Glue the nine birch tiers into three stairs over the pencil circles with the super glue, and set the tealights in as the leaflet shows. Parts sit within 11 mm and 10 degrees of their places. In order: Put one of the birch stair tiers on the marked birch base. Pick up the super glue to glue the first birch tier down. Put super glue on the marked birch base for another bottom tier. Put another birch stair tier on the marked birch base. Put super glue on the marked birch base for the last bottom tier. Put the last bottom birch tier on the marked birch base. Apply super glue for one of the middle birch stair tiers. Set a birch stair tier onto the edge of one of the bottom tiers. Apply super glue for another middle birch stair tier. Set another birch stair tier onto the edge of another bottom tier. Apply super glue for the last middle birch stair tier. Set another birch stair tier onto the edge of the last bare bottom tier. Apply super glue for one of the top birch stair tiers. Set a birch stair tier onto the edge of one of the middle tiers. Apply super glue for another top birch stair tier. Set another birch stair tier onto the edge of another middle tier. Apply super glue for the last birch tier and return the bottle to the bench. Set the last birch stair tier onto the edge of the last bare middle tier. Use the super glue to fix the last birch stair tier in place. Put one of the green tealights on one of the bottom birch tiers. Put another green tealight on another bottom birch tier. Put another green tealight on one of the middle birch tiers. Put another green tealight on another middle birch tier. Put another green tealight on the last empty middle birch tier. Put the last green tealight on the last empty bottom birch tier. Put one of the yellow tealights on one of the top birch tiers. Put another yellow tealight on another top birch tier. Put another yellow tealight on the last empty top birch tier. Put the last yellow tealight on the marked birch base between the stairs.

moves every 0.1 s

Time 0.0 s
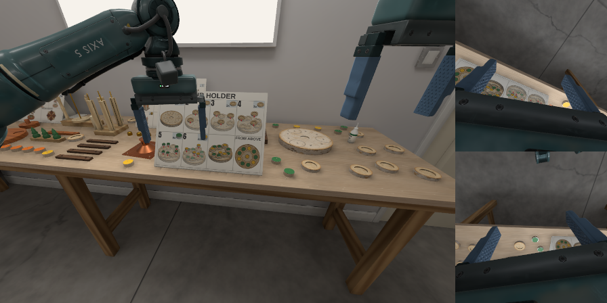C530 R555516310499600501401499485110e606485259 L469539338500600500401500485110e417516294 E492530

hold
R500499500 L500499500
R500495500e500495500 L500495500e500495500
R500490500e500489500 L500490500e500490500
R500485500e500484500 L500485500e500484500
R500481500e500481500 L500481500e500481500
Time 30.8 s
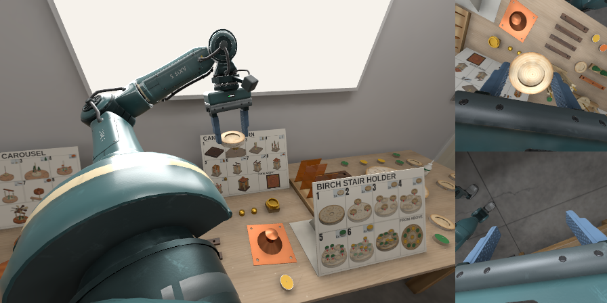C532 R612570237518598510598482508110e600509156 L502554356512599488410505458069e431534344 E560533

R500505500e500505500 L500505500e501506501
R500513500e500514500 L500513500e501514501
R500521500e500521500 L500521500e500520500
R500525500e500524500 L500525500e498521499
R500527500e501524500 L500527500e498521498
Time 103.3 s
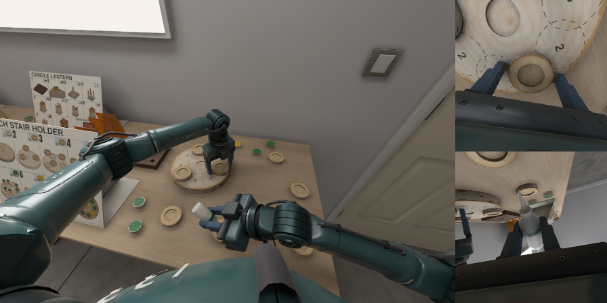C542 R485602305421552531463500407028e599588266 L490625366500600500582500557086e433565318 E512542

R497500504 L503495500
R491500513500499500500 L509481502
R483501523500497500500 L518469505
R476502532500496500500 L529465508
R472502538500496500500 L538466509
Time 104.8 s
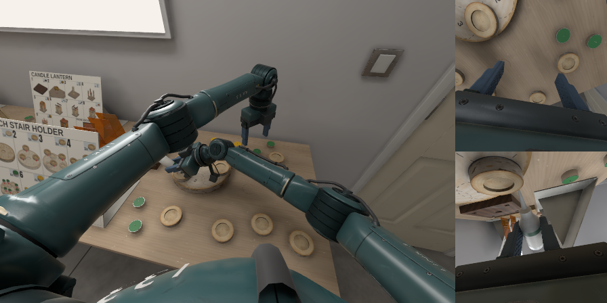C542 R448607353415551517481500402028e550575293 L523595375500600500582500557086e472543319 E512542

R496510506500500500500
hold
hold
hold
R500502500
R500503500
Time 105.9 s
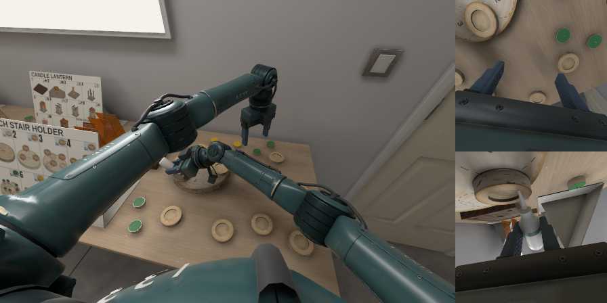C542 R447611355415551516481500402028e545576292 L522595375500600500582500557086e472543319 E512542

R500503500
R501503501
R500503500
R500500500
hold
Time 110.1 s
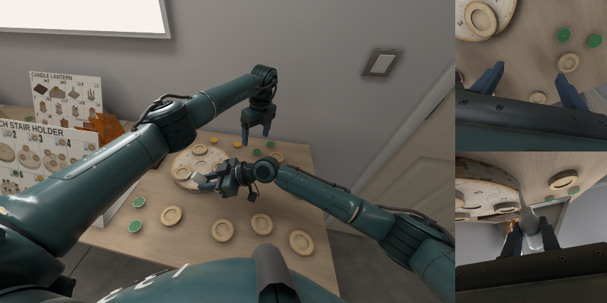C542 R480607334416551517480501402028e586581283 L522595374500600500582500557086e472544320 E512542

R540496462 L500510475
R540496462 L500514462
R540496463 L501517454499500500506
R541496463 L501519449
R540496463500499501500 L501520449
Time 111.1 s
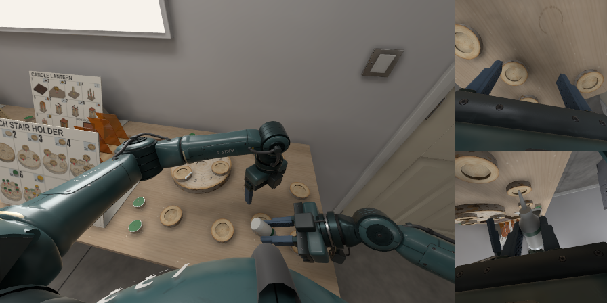C542 R523604295415550517481500402028e627569241 L525613326500600501582500557092e451565319 E512542

R538497465 L501523454
R531497473 L501524465
R521498482 L501522479
R514499489 L500514491
R510500492 L500505497
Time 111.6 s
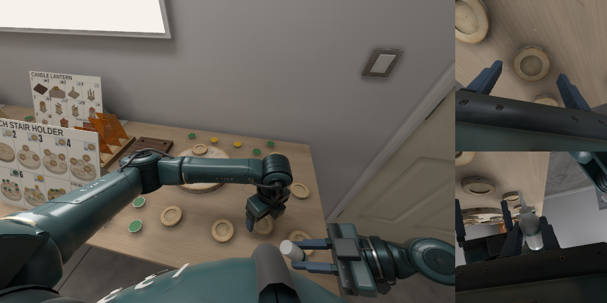C542 R536602284415550516481501402028e634555224 L525623313500600500582500557092e451573316 E512542

R505500496
hold
hold
L500510501
L501520502
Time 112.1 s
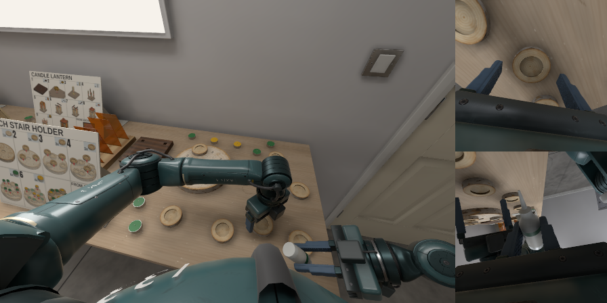C542 R537603283415550516481501402028e634553223 L525626314500600500582500557092e451573315 E512542

L500522501
L500518500
L500510500
hold
hold
L500500500500500500463
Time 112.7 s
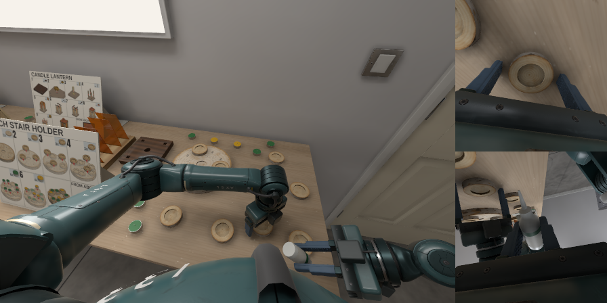C542 R537603283415550516481501402028e634553223 L525632314500600500582500557092e451576314 E512542

hold
hold
hold
hold
hold
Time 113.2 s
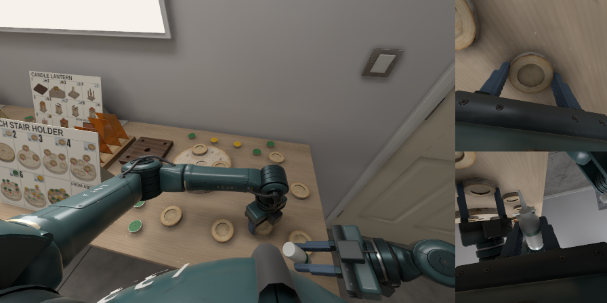C542 R537603283415550516481501402028e634553223 L525632314500600500582500557069e451576314 E512542

hold
hold
L498485501
L494470504
L482466513
L469473521
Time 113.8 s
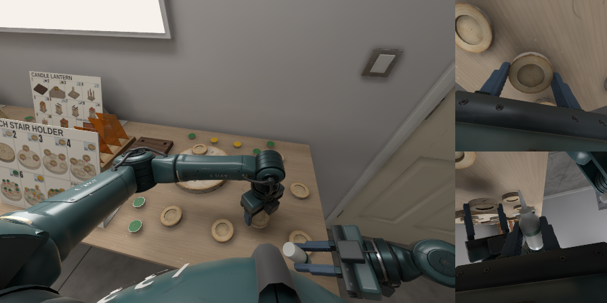C542 R537603283415550516481501402028e634553223 L520621317500600500582500557069e447572316 E512542

R500500500 L461483526
L458490529
L458493529
L457494530
L457495529
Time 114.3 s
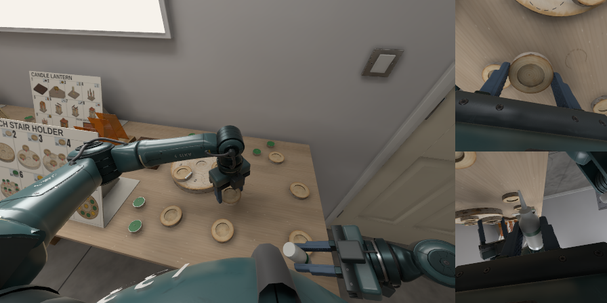C542 R537603283415550516481501402028e634553223 L498616332500600500582500557069e427566316 E512542

L457495530
L457494530
L457495530
L457496530
L459499528
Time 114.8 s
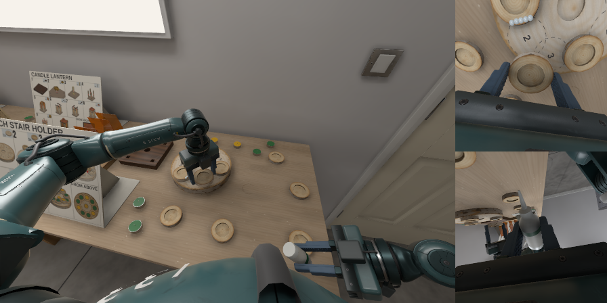C542 R537603283415550516481501402028e634553223 L477614346500600500582500557069e410561312 E512542

L469506521
L480512514
L491510507
hold
L499501500
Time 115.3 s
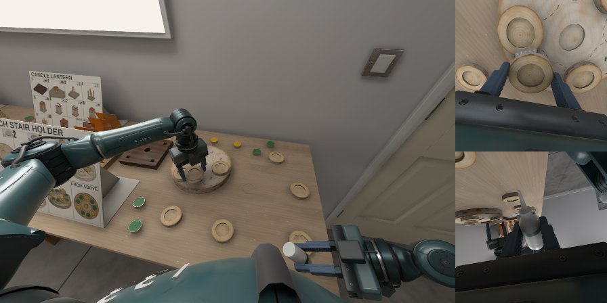C542 R537603283415550516481501402028e634553223 L467617352500600500582500557069e406561309 E512542

hold
hold
L500502500
L500504500
L500505500
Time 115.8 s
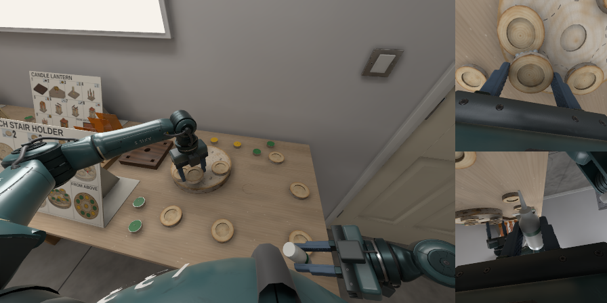C542 R537603283415550516481501402028e634553223 L467618352500600500582500557069e406561309 E512542

L500505500
L500505500
hold
L500501500
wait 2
L500501500
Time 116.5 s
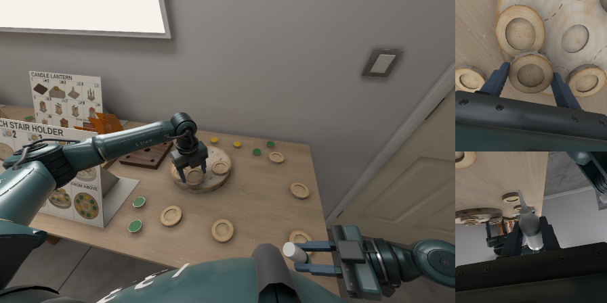C542 R537603283415550516481501402028e634553223 L467620352500600500582500557069e406562309 E512542

L500502500
hold
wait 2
L500501500
hold
hold
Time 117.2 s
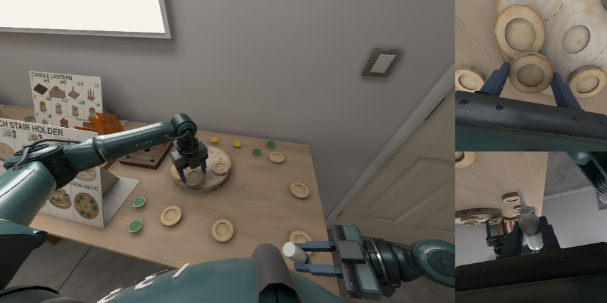C542 R537603283415550516481501402028e634553223 L467621352500600500582500557069e406562309 E512542

hold
hold
L500501500
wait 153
L500499500
hold
L500498500
hold
hold
hold
hold
hold
hold
hold
hold
hold
hold
hold
L500500500
hold
hold
hold
L500500500500500500517
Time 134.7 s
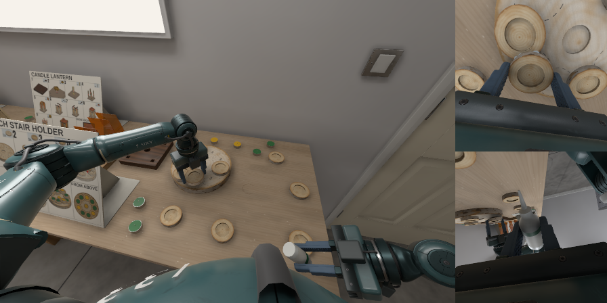C542 R537603283415550516481501402028e634553223 L467621352500600500582500557069e406562309 E512542

hold
hold
hold
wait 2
R498500503 L497494500
R493500512499501500500 L489481502
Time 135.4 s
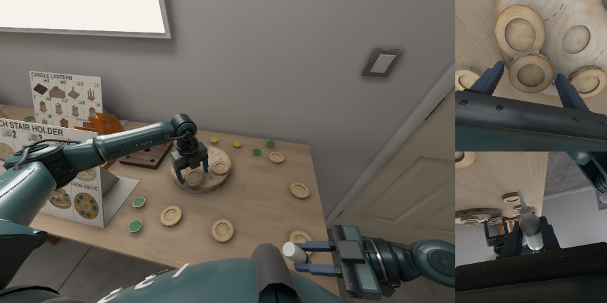C542 R536603283415550516481501402028e634554223 L467620352500600500582501557086e406562309 E512542

R486501523499502500500 L478470505
R478501535500503500500 L465470509
R473501543500504500500 L459476509
R471501546500504499500 L464483508500500500500
R472501547501504499500 L476489505
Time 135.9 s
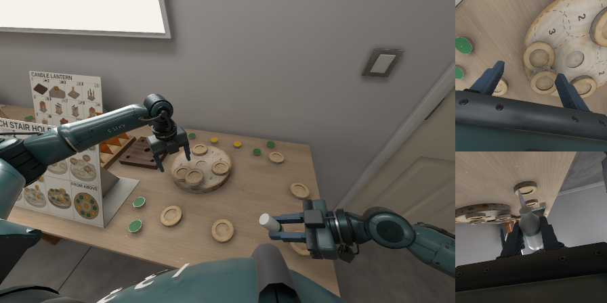C542 R525603301416550520477500403028e627569241 L450607355500600500582500557086e396555304 E512542

R472501547501504500500 L489495503
R471501548500504500500 L497498501
R472501547500504500500e472512543
R472501547501504500500e470508541
R472501547501504500500
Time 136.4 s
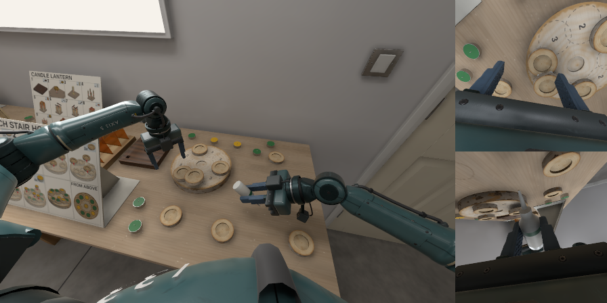C542 R509604326417550526471500404028e612577263 L447606356500600500582500557086e395554303 E512542

R472500547500504500500
R472501548500504500500
R471501548501504501500
R472501548501505501500
R472501547501505500500
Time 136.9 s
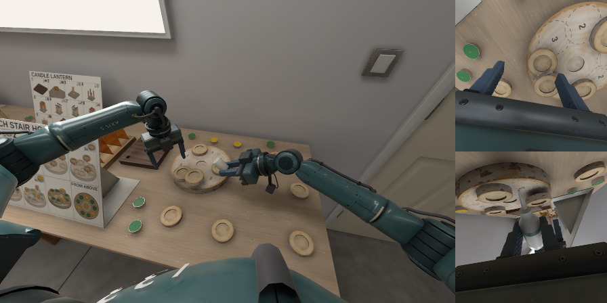C542 R493604350419549531464500407028e592580281 L447606356500600500582500557086e395554303 E512542

R472501548501504500500
R473502548501504501500
R473503549500504501500
R475507544500504500500
R482513532501503500500
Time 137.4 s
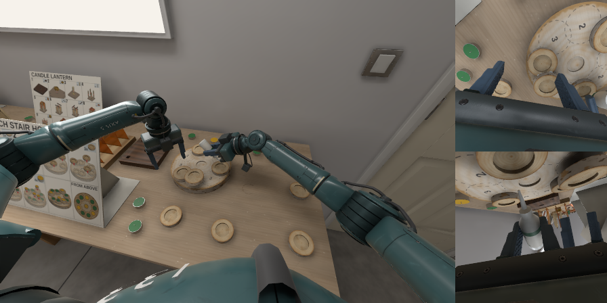C542 R478605374420549535459499409028e564576292 L447606356500600500582500557086e395554303 E512542

R490515519501503500500
R497510509
hold
hold
hold
R501500500
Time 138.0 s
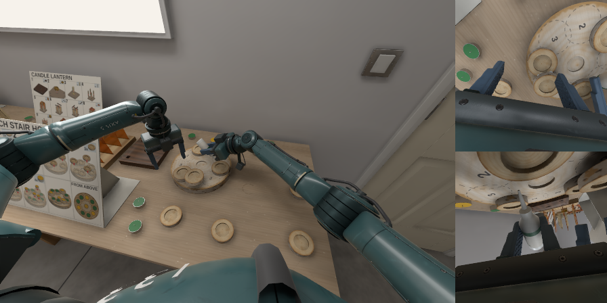C542 R475609379421548538457500410028e556575293 L447606356500600500582500557086e395554303 E512542

hold
R501501499
R502503499
R502504499
R501504500
R500503500
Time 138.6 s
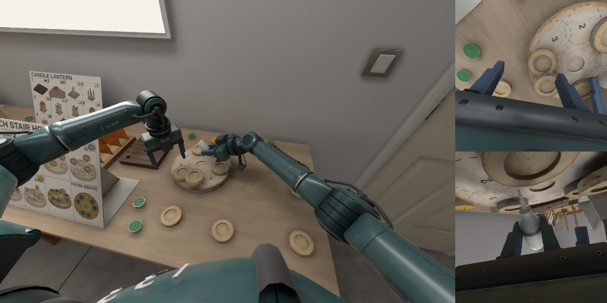C542 R476611379421548538457500410028e556575293 L447606356500600500582500557086e395554303 E512542

R499503500
R499503500
R500504500
R501504500
R500500500
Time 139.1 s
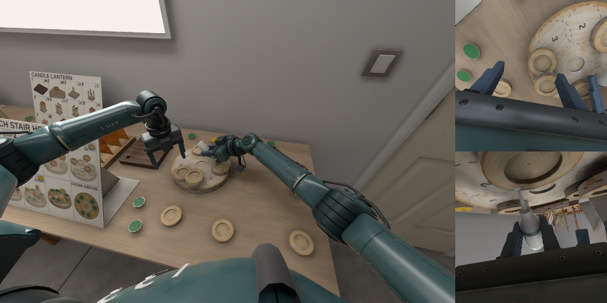C542 R476612379421548538457500410028e555576293 L447606356500600500582500557086e395554303 E512542

hold
hold
hold
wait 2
R505500500
R509500501
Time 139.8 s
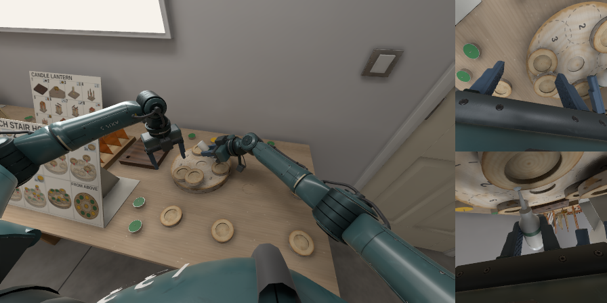C542 R476612379421548538457500410028e556576293 L447606356500600500582500557086e395554303 E512542

R510500501
R508500500
R508500500
R509500500
R509500500
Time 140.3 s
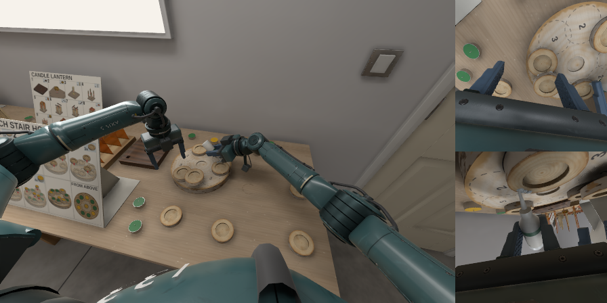C542 R481612379421548538457500410028e559577292 L447606356500600500582500557086e395554303 E512542

R508499500
R505496501
R502493500
R500494500
hold
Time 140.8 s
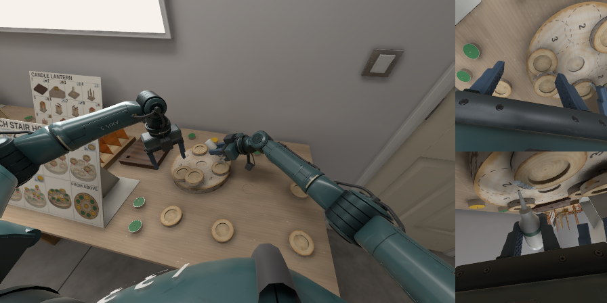C542 R483610379421548538457500410028e562576292 L447606356500600500582500557086e395554303 E512542

hold
R500491500
R500482500
R500481500
R500485500
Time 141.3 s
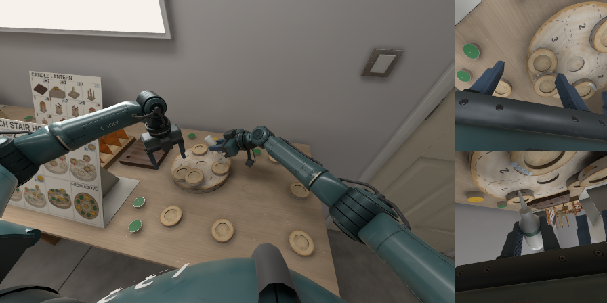C542 R483604379421548538456500410028e564575293 L447606356500600500582500557086e395554303 E512542

R499491500
R500497500
hold
hold
B499498500
B498493500
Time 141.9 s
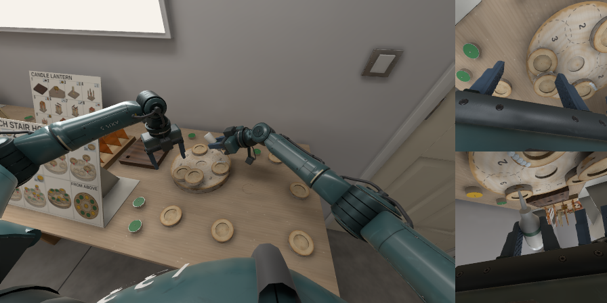C542 R484602379421548538457500410028e565574293 L447606356500600500582500557086e395554303 E512542

B496485500
B493477500
B491471500
B491468500
B491467500
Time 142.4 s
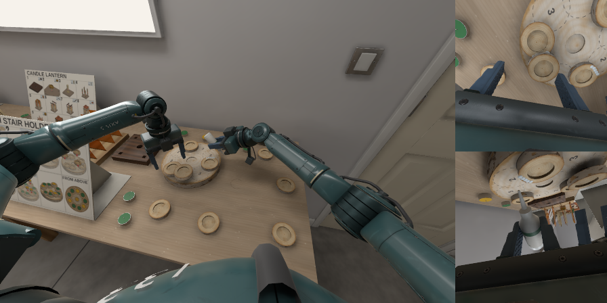C542 R483602379421548538457500410028e563574294 L447606356500600500582500557086e393554304 E512542

B491469500
B492473499
B493479499
B496485500
hold
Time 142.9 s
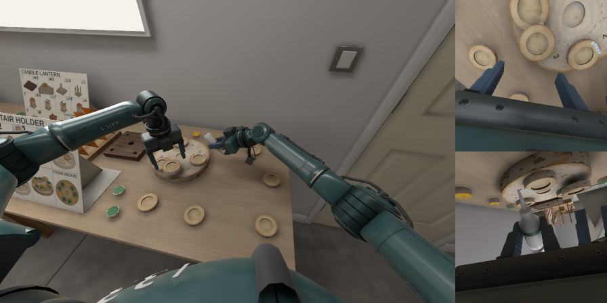C542 R483602379421548538457500410028e564574294 L447606356499600500582500557086e394554303 E512542

hold
hold
hold
hold
hold
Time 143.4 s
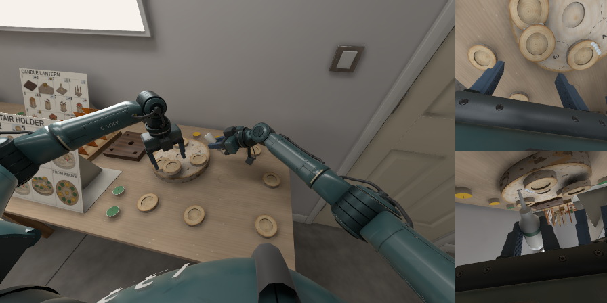C542 R483602379421548538457500410028e564574293 L447606356500600500582500557086e395554303 E512542

hold
R507500489 L509501505502503499500
R516500476 L520503511504507498500
R524501465 L532504517507511497500
R527499459 L539505521510514497506
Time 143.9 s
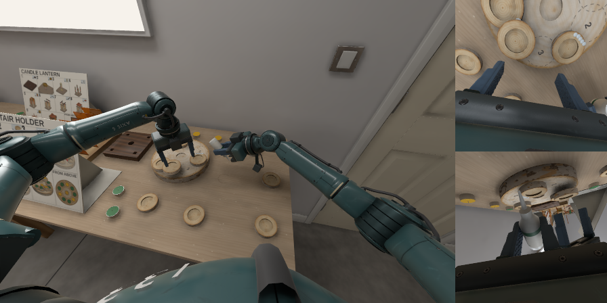C542 R491602369421548539456500410028e576578289 L457607361503600507588494546086e399556306 E512542

R527500455 L543506523511516497500
R528500455 L544506524511516497500
R527500457 L544506524511516497500
R525499461e537500472 L544506524512516498500
R519499471 L543506524512515499500
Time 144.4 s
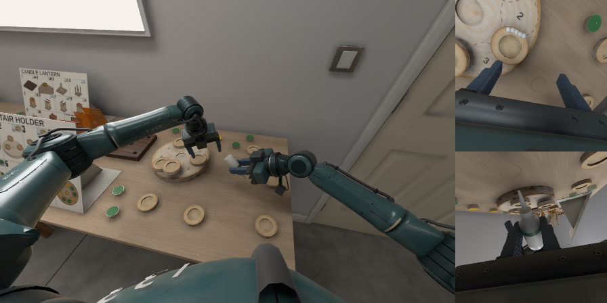C542 R504602349421548539456500410028e599581274 L477610373510597522597485520092e413559314 E512542

R512500481 L543506524512515499500
R505500491 L544506524513515499500
L544506524513515500500
L544506524513515501500
L543505524514514501500
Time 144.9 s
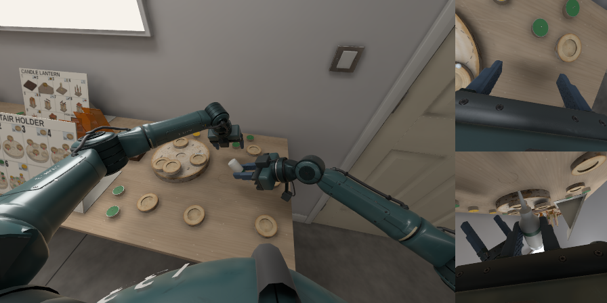C542 R507602344421548538457500410028e603581270 L502614387519590540598485486092e430562319 E512542

L543505524514514501500
L543505523514514502500
L543506523514513503500
L542509523514512503500
L533514519512510502500
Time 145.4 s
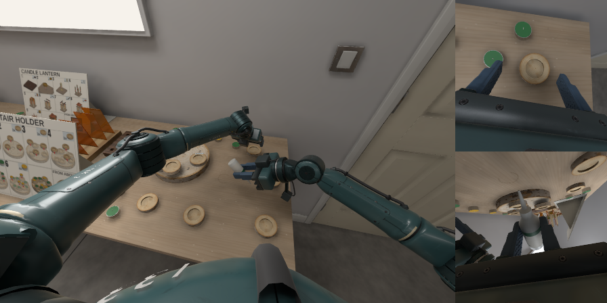C542 R507602344421548538457500410028e603581270 L524618399526579555592496461092e452563320 E512542

L522517513508507502500
L510513506505503501500
hold
hold
L499500501
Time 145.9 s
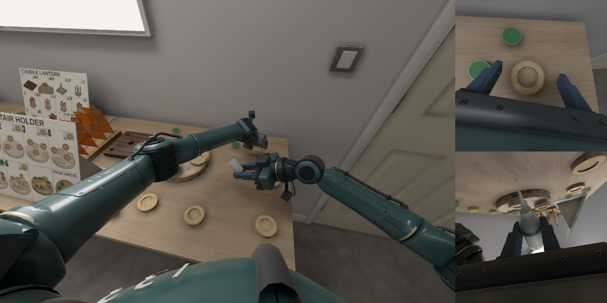C542 R507602344421548538457500410028e604581270 L528622402528576558590500457092e460564318 E512542

hold
hold
L500510500
L499520499
L499524499
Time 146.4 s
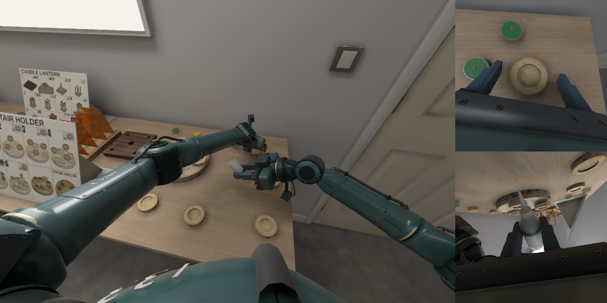C542 R507602344421548538457500410028e603581270 L528627401528576558590500457092e462566317 E512542

L500517500
L500510500
hold
hold
L500500500500500500463
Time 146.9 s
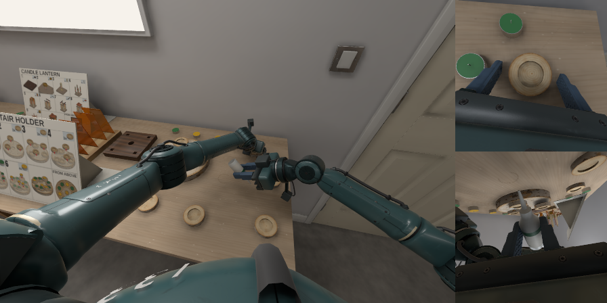C542 R507602344421548538457500410028e603581270 L528631402528576558590500457092e465568316 E512542

hold
hold
hold
hold
hold
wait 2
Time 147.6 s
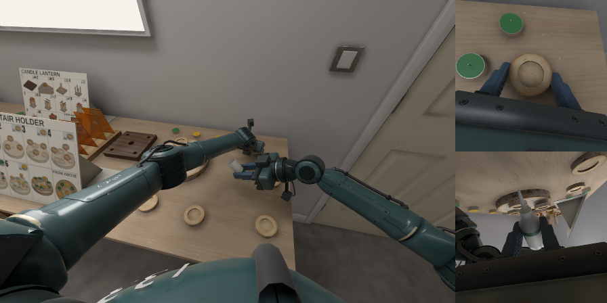C542 R507602344421548538457500410028e603581270 L528631402528576558590500457069e465568316 E512542

R512500497500497500500 L497484500
R522500494500495500500 L492468499
R525500493500495500500 L476464497
R519500494500495500500 L461472495
R510500497 L450482494499500500500
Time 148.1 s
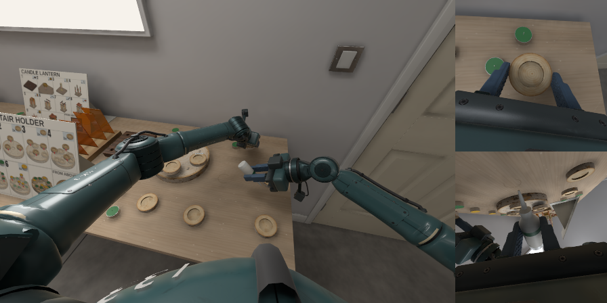C542 R516602342419548533463500407028e608580266 L519618400528576559590500457069e448564320 E512542

L446489494
L445494493
L445495493e447493491
L444495493
L445495494
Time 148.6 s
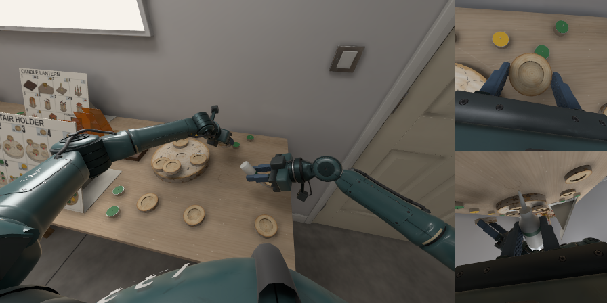C542 R517602342418548532464500407028e609580266 L493614397528576558590500457069e419561316 E512542

L445497494
L448499494
L459506495
L472512496
L487510499
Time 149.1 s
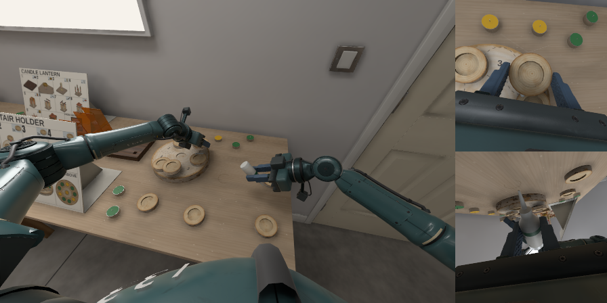C542 R517602342419549532464500407028e609580266 L467615393528577558590500457069e402560307 E512542

hold
hold
hold
L500501500
L500503500
L499505500
